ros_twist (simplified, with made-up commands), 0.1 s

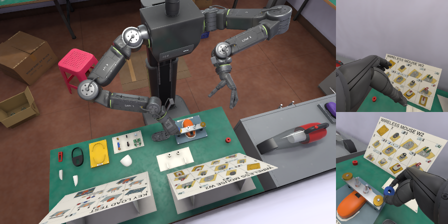R 463 -130 133, -3 40 -91, 100 7 0, 14, tips 13 19 105, 13 54 105, 6 37 53, -8 36 48, -18 35 43. L 502 35 370, 42 -62 -66, -85 -53 -5, 81, tips 13 10 103, 18 -89 104, 3 -89 105, -11 -90 102, -24 -88 86. Base. Camera 823 -335 1028, -46 19 -87, 37 93 0

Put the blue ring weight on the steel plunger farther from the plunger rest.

right_twist: {linear: {x: -0.011, y: 0.208, z: 0.023}, angular: {x: 0.02, y: -0.01, z: 0.39}}
right_gripper: {position: 0.001}
right_thumb: {thumb_x: 0.000, thumb_y: 0.000, thumb_z: 0.000}
right_index: {index_x: 0.000, index_y: 0.000, index_z: 0.000}
right_middle: {middle_x: 0.000, middle_y: 0.000, middle_z: 0.000}
right_ring: {ring_x: 0.002, ring_y: 0.010, ring_z: -0.014}
right_little: {little_x: 0.000, little_y: 0.000, little_z: 0.000}
left_twist: {linear: {x: 0.000, y: 0.000, z: 0.000}, angular: {x: 0.00, y: 0.00, z: 0.00}}
left_gripper: {position: 0.081}
left_thumb: {thumb_x: 0.000, thumb_y: 0.000, thumb_z: 0.000}
left_index: {index_x: 0.000, index_y: 0.000, index_z: 0.000}
left_middle: {middle_x: 0.000, middle_y: 0.000, middle_z: 0.000}
left_ring: {ring_x: 0.000, ring_y: 0.000, ring_z: 0.000}
left_little: {little_x: 0.000, little_y: 0.000, little_z: 0.000}
cmd_vel: {linear: {x: 0.000, y: 0.000}, angular: {z: 0.00}}
